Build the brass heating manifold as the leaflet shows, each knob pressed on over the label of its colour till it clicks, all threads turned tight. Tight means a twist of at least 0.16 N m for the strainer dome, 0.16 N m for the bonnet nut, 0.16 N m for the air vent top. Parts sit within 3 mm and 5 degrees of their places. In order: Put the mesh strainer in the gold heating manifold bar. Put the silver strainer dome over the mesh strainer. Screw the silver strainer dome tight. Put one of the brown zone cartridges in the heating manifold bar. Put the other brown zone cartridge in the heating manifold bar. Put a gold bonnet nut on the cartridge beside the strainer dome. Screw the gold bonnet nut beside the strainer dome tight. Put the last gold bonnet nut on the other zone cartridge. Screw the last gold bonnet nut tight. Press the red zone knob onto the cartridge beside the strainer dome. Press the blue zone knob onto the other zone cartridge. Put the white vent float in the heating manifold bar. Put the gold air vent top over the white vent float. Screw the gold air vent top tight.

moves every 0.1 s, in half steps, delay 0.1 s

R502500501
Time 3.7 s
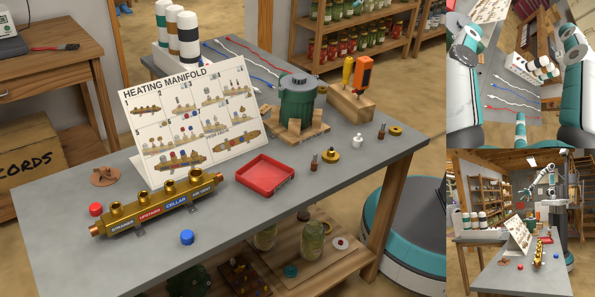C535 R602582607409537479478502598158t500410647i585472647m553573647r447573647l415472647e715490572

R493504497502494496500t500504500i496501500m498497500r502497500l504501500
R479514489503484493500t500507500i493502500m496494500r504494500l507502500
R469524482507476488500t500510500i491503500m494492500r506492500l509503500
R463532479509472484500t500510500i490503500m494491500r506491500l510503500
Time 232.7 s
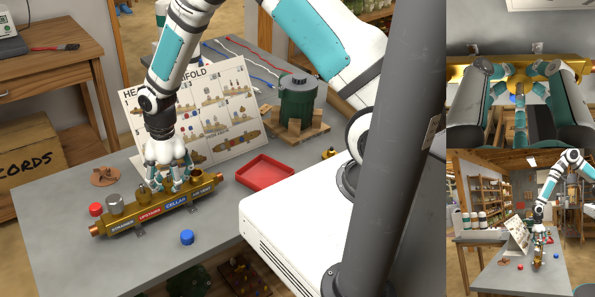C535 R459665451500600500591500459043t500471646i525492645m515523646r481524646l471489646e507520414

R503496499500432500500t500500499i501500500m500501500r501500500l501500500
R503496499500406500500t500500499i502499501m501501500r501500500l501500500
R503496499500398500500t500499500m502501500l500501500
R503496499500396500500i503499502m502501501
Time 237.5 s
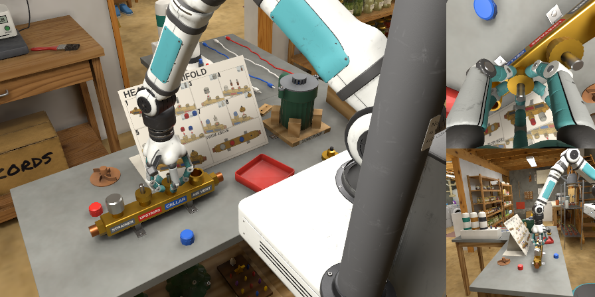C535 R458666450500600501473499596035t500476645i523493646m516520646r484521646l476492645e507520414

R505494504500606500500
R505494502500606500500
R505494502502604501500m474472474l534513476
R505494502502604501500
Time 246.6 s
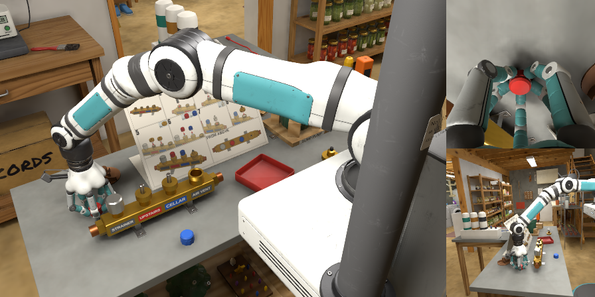C535 R405686450500600500577500564029t500477646i521494646m513517646r487519646l478492646e482564413

R505412498505490509500t500519489i474507484m484477483r515478484l526510483
R505398498505488509500i474507483r515477484l527510482
R512392497506486511500t500520489i473507483m483476482r515477483
R527396494508484512500t500521487i472507481m482475480r516475481l529511480
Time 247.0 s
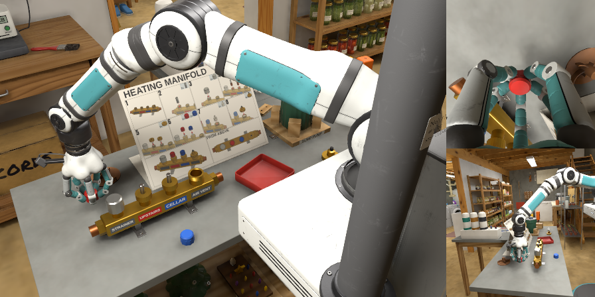C535 R405667450493600503572502569029t500477646i521494646m513517646r487519646l478492646e487544410

R551418488510484513500
R579446480510484513500
R597468477508484508500
R604476478503484499500
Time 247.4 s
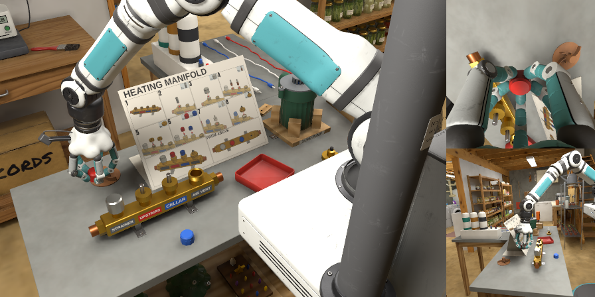C535 R417652447483598509563504578029t500477645i521494645m513517646r487519645l478493646e499522406

R599480478497484488500
R589482480491484476500
R573492484488486473500
R551506489490490478500
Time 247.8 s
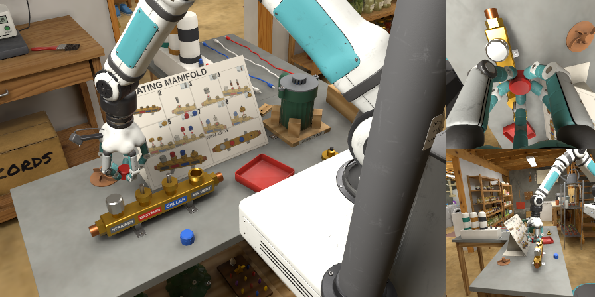C535 R438648443492600504553501585029t500477645i521494645m512517646r487519645l478493646e507514405

R529512493495494487500
hold
hold
R503498499498500499500
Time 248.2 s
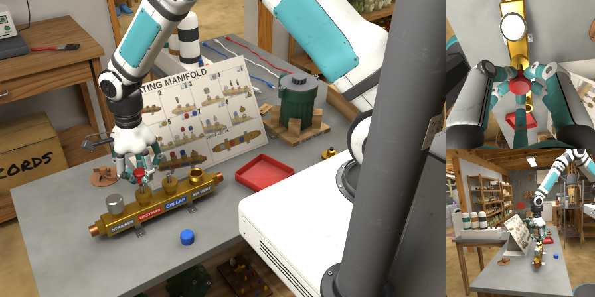C535 R443650441500600501550499587029t500477645i521494645m513517646r487519645l478493646e506515405

hold
Rt500521488i471506481l529512480
R502506501
R501518498
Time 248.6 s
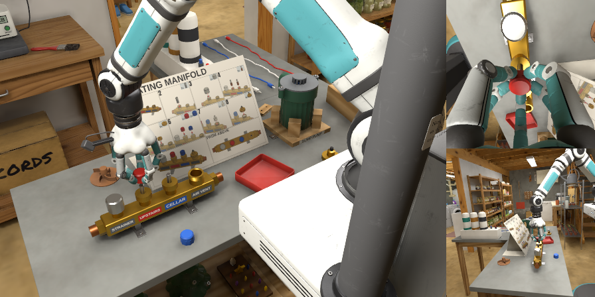C535 R443650441500600500550500587029t500477645i520493645m513517646r487519645l478493646e506516406

R501524498
R503522499
R503524499
R503526499
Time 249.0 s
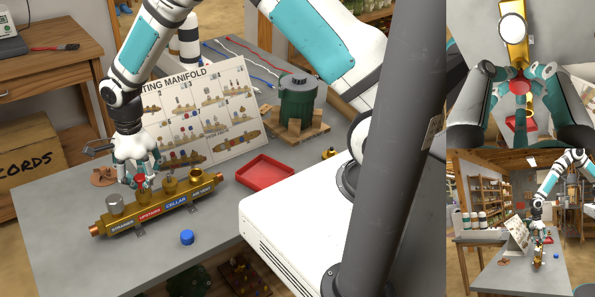C535 R443655441500600500550500587029t500477645i520493645m513517646r487519645l478493646e503519407

R503520499
hold
hold
R503528499t500525484i466508475m479470474r519470475l534514473
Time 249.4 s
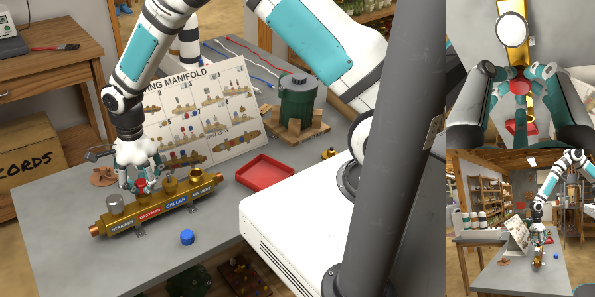C535 R442658441500600500550500587029t500477645i520493645m513517646r487519645l478493646e502520407

R503546499t500536471i455513455m472460454r526460455l546517453
R504546500t500539467i453515449m470459447r529460450l548516448
Rr529459450l548516449
Rl548516450
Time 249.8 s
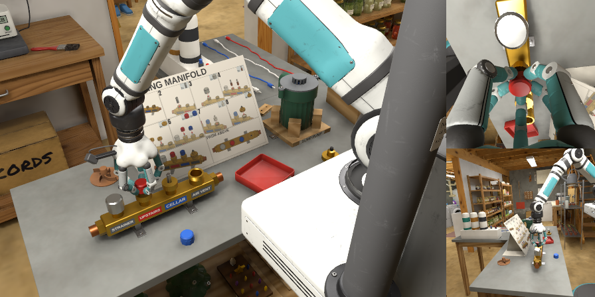C535 R442659441499600500550500587028t500479644i520495644m512517645r488519644l479493644e501521408

Rt500538469r528459451
R504540500
R504528500
R504514500
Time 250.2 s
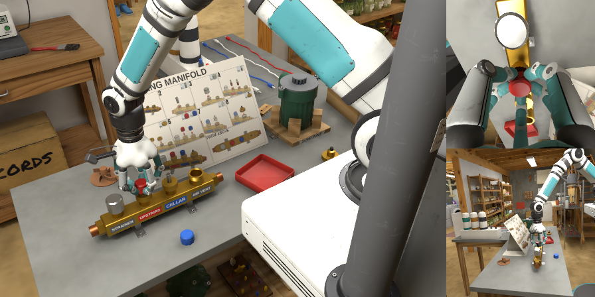C535 R442659441499600500550500587028t500479644i520495644m512517645r488519644l479493644e501521408

R504502502
R504492502
R504490502
hold
